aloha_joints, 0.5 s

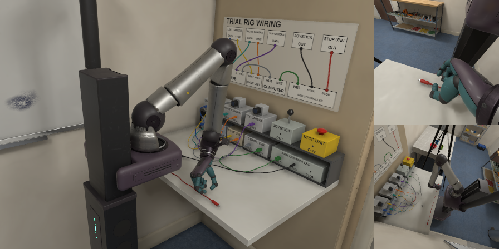R joints 15 53 11 125 134 -54 51, 239 -140 35, 0 -52 -86, -100 1 0, 12, tips 17 28 107, 18 66 108, 6 43 74, -10 40 66, -22 39 59. Torso joints 723. Base. Camera -447 -806 683, 60 71 -36, 77 -64 4
[0.256, 0.921, 0.187, 2.185, 2.340, -0.951, 0.889, 0.12, 0.017, 0.028, 0.107, 0.018, 0.066, 0.108, 0.006, 0.043, 0.074, -0.010, 0.040, 0.066, -0.022, 0.039, 0.059, 0.723, 0.000, 0.000, 0.000]

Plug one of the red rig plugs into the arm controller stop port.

[0.293, 0.977, 0.139, 2.141, 2.292, -0.920, 0.865, 0.12, 0.017, 0.028, 0.107, 0.018, 0.066, 0.108, 0.006, 0.043, 0.074, -0.010, 0.040, 0.066, -0.021, 0.039, 0.059, 0.723, 0.000, 0.000, 0.000]
